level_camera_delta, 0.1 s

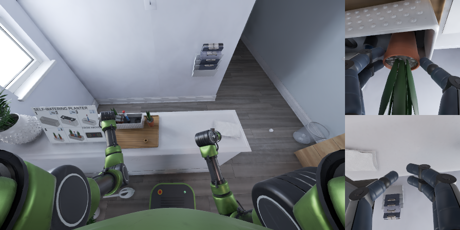R 227 741 343, 0 87 50, -100 0 0, 13, tips 0 -16 145, 12 15 146, -12 15 146. L -430 807 515, 11 87 48, -98 1 21, 57, tips 0 37 145, 12 -38 147, -12 -37 147. Base. Head 0 56. Camera 910, 0 83 56, 100 0 0

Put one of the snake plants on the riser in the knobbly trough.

R500500500500500500501t500499500i500500500m500500500 L505468472500502500503t500502500i500499500m500499500 B500500500 E500500
